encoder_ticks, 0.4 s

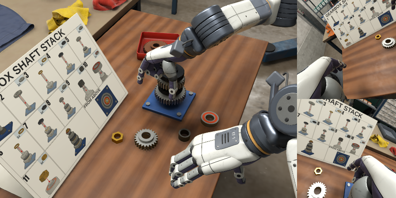R joints 84 32 -75 89 -131 86 -95, 679 -144 895, 10 17 -98, 88 -47 1, 59, tips 15 -4 124, 15 97 126, 6 44 74, -10 41 66, -22 39 59. L joints 75 36 -58 115 52 -102 63, 543 121 929, 0 0 -100, -100 0 0, 96, tips 15 12 123, 21 -106 124, 4 -106 125, -13 -107 122, -28 -104 102. Torso joints 547. Base. Camera 600 469 1435, 11 -72 -69, -99 -16 0
3004,2412,1192,3058,555,3029,964,59,15,-4,124,15,97,126,6,44,74,-10,41,66,-22,39,59,2907,2456,1384,3361,2641,883,2770,96,15,12,123,21,-106,124,4,-106,125,-13,-107,122,-28,-104,102,547,0,0,2048

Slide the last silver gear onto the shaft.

2970,2271,1108,2908,504,3017,950,59,15,-4,124,15,97,126,6,44,73,-10,41,66,-21,39,59,2907,2456,1385,3361,2641,883,2771,96,15,12,123,21,-106,124,4,-106,125,-13,-107,122,-28,-104,102,547,0,0,2048
